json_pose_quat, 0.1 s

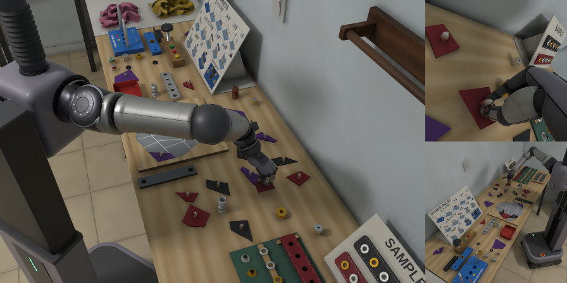R 360 -484 47, 0 0 -100, -11 -99 0, 1, tips 12 29 105, 13 49 106, 6 37 56, -8 35 50. Base. Camera -436 -805 1002, 62 39 -68, 53 -85 -1
{"arm": {"position": [0.360, -0.484, 0.047], "rotation": [0.002, -0.999, 0.053, 0.000], "gripper": 0.001, "thumb": [0.012, 0.029, 0.105], "index": [0.013, 0.049, 0.106], "middle": [0.006, 0.037, 0.056], "ring": [-0.008, 0.035, 0.050]}, "base": [0.000, 0.000, 0.000]}

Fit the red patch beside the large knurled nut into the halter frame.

{"arm": {"position": [0.379, -0.428, 0.069], "rotation": [-0.001, -0.991, -0.134, -0.002], "gripper": 0.000, "thumb": [0.013, 0.037, 0.103], "index": [0.014, 0.042, 0.104], "middle": [0.006, 0.037, 0.058], "ring": [-0.008, 0.035, 0.051]}}
